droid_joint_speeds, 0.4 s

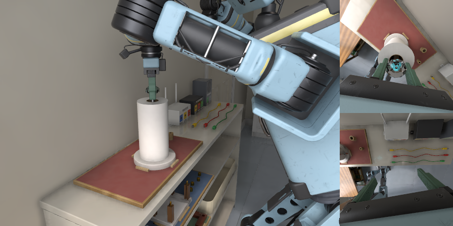R joints 170 77 -106 121 -59 115 -131, 324 -380 365, 0 0 -100, 0 -100 0, 110. L joints 141 21 -101 102 113 -84 96, 448 50 256, 0 0 -100, 32 -95 0, 45. Torso joints 415. Base. Camera 168 808 446, 27 -91 -30, -96 -28 -1

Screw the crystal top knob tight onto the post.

[0.00, 0.00, 0.00, 0.00, 0.00, 0.00, 0.00, 0.00, -0.18, 0.02, 0.22, 0.00, -0.14, -0.18, -1.99, 0.68, -0.001, 0.000, 0.000, 0.000]
